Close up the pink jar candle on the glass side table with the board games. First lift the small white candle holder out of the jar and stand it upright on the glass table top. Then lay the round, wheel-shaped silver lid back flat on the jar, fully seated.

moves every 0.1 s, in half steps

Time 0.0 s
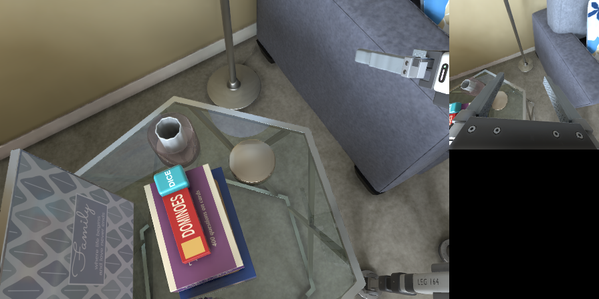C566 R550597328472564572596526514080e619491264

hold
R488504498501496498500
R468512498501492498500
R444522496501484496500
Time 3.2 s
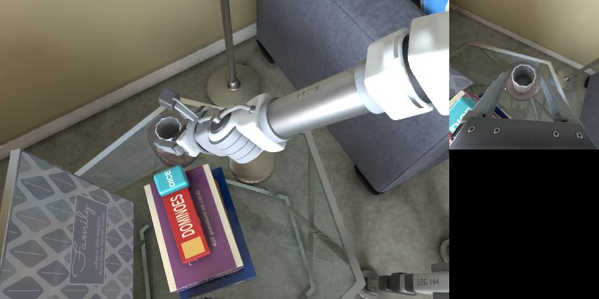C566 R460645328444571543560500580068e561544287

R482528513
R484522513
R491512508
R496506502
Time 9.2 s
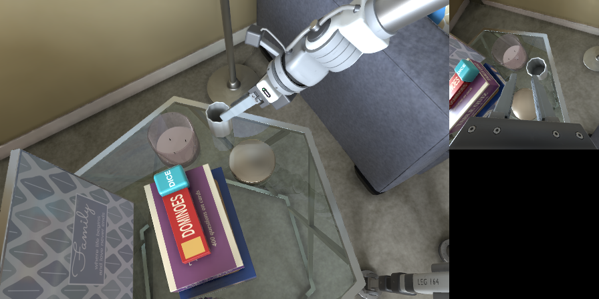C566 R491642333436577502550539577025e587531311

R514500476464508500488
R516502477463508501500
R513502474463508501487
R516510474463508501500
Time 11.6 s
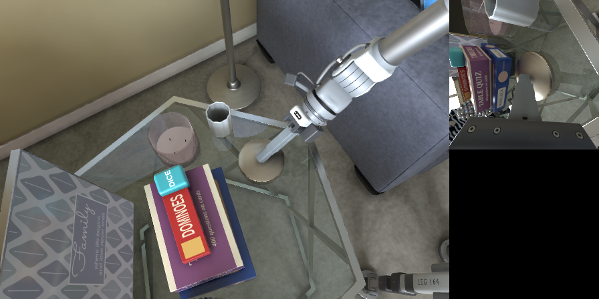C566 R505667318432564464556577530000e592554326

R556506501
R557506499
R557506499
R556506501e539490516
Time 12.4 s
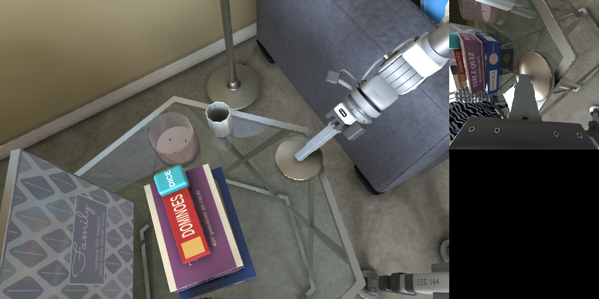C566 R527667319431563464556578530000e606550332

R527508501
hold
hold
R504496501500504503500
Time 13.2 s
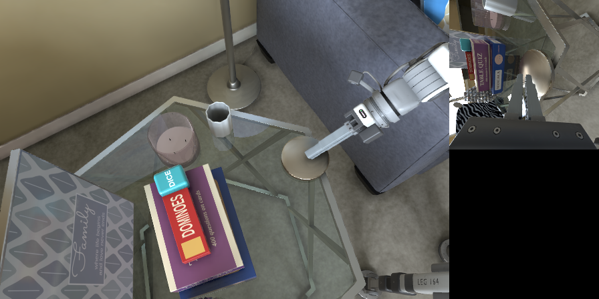C566 R531664319421554471550584523004e618552336

R527496496494520526504e597562532
R528496497494522526500e588568524
R530496498494522526500e579566517
R530498498496522527500e571570511
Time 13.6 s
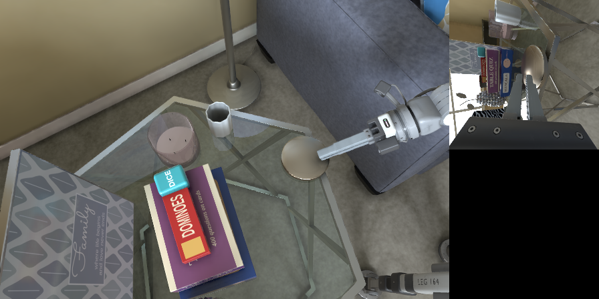C566 R537664318409538482536592513007e636564341

R531498497495522529504e569570507
R531496497494522526500e564574503
R530498498494522526505
R527504501494522526500
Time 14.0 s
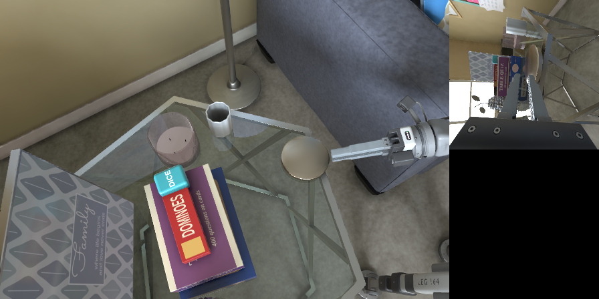C566 R543663318402520495520598505016e649579342

R522516502494520526507
R513526503496520525500
R503532502495518522503
R500528503496514517500
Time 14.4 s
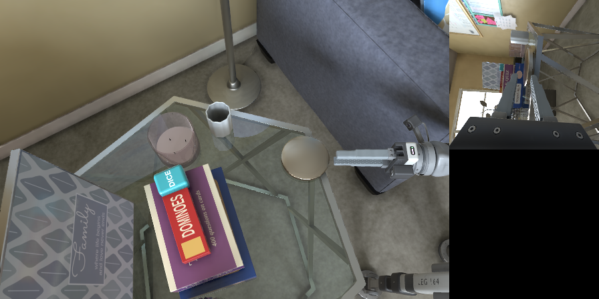C566 R545667318400505507505600501026e655597339

R502522501498508512500
R502512501
hold
hold
hold
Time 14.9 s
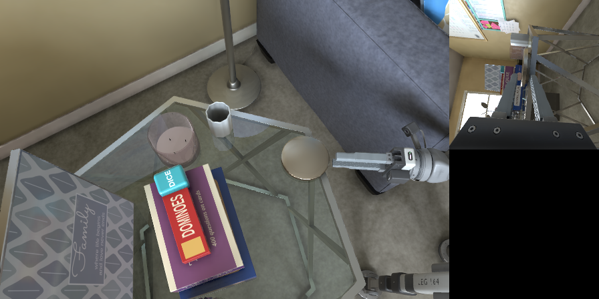C566 R546670318401500510500600500026e655603337

R492500501
R486500502
R483500502
R486500502
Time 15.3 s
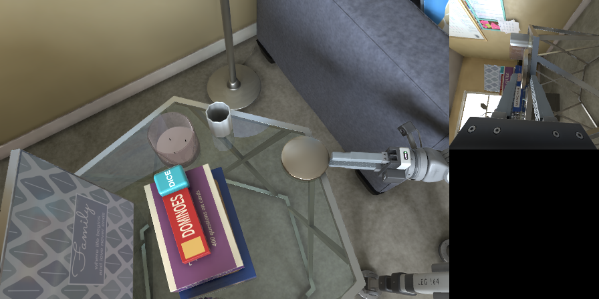C566 R543670319401500510500600500026e654603337

R490500500
hold
R500500500499502502500
R500500500499502502474
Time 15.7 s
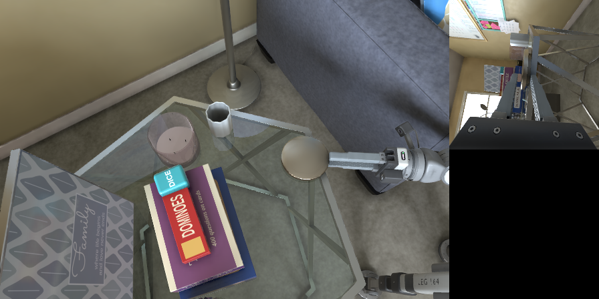C566 R542670319401500511500600500026e653604337

R500500500500500500500
hold
hold
hold
hold
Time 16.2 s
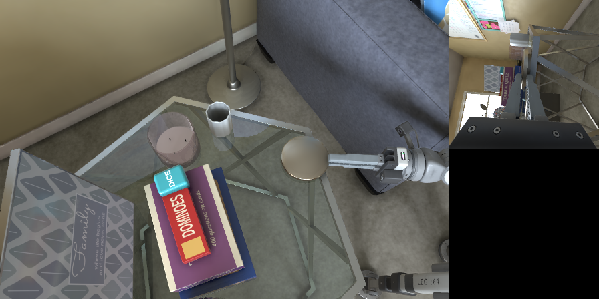C566 R542670318401500511500600500009e653604337

R485488503
R468474508e491490505
R447460512e481486508
R438452514500502500500
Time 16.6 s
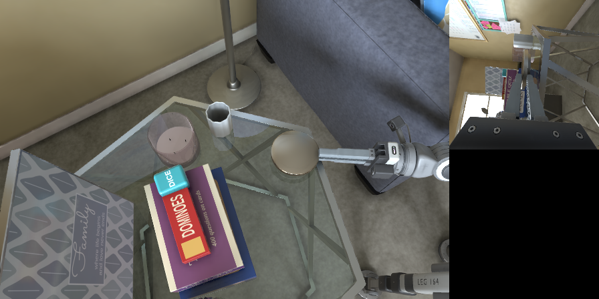C566 R535665320401500511500600500009e651602338

R431446516
R428444517500502500500
R428444517
R428444517500502500500e461474507
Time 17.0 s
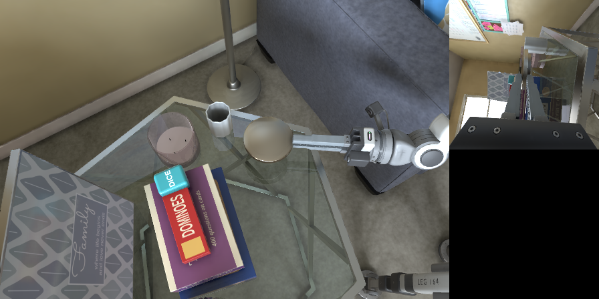C566 R522655323401500512500600500009e643596340

R428446517e459474506
R425452520500502500500e451476504
R422462524e445480502
R419474530500502500500e443492498
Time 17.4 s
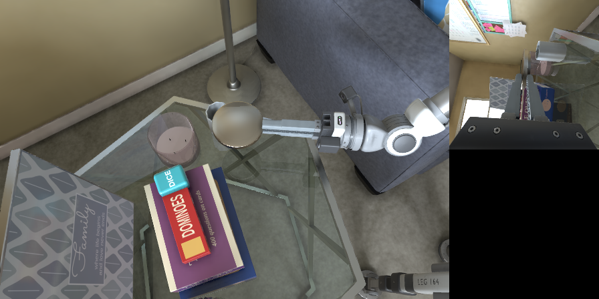C566 R507645327401501513501600500009e633592341

R417486531e438500494
R413496528498504499500e429508489
R412504511e427514485
R413506494e424520480
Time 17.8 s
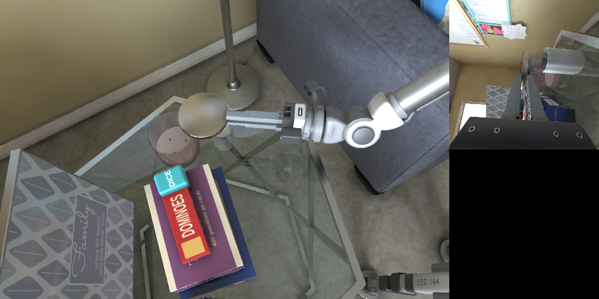C566 R487644332401501514501600499009e620593339

R417508479501502498500e426520477
R426508474501504498500
R442508477
R461506482
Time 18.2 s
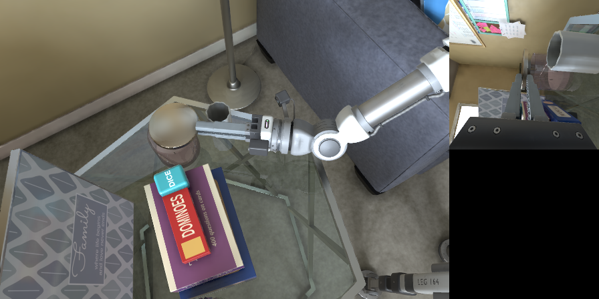C566 R473646328401502516502600500009e606596335

R481502492
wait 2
R500498500
hold
R501504498
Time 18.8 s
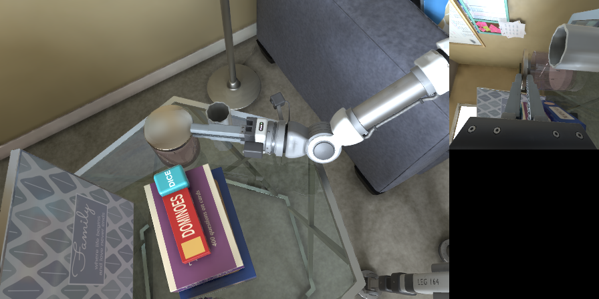C566 R472646327401502516502600500009e603596334

R503512500
R503514500
R500508500
R498508499
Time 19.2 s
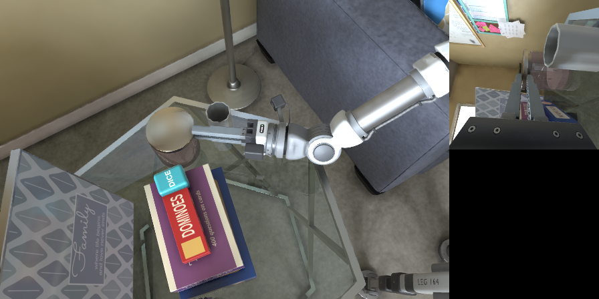C566 R472648327401502516502600500009e603598333

R497510500
R498512499
R498510499
R500508500
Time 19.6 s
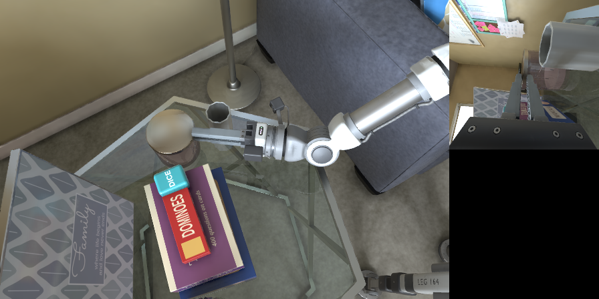C566 R472650327401502516502600500009e602599333

hold
hold
R500502500500500500517
hold
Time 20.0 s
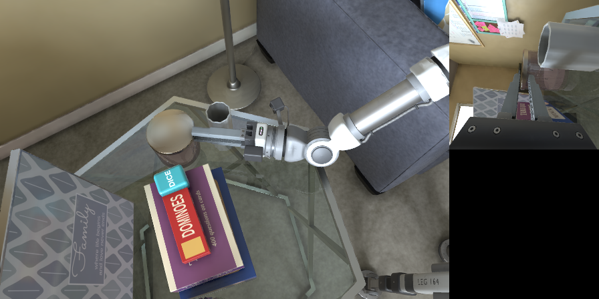C566 R472650327401501516501600500016e602599333

hold
hold
R503500500500500500506
R514498498
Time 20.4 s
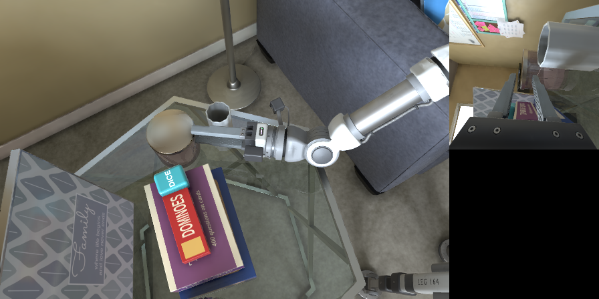C566 R472650327401501516501600500032e602600333

R531498497500500500514e528496513
R545494495e540494517
R553490491500500500517e546490519
R556486491e546484519
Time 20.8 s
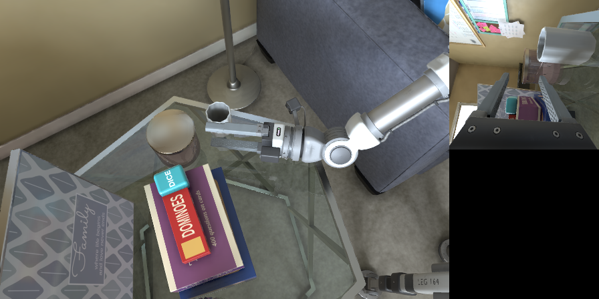C566 R481649325401502516502600500063e609598336

R559486491500500500510e545482518
R548486495e542482515
R533490493
R515496497
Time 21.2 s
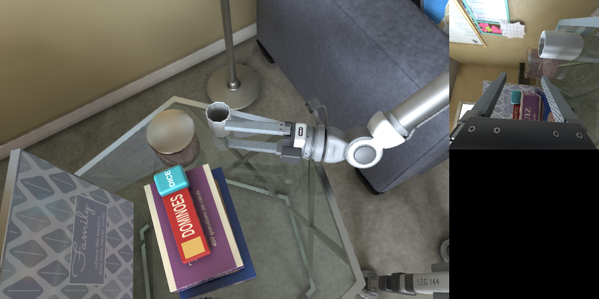C566 R489647324401502516502600500070e617595338

R506498499
hold
hold
R500500500
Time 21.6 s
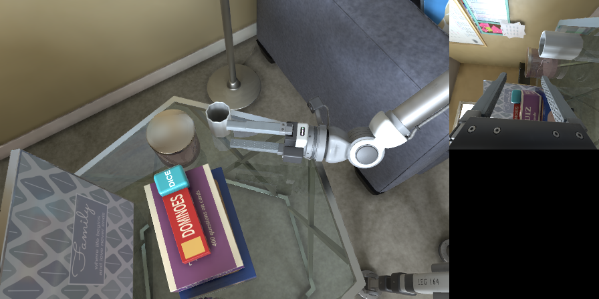C566 R490646324401502516502600500070e617595339

hold
hold
hold
hold
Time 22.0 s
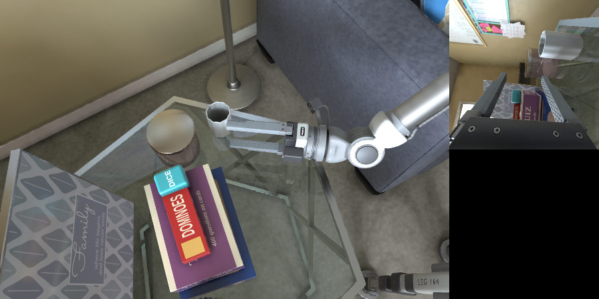C566 R490646324401502516502600500070e617595339

done
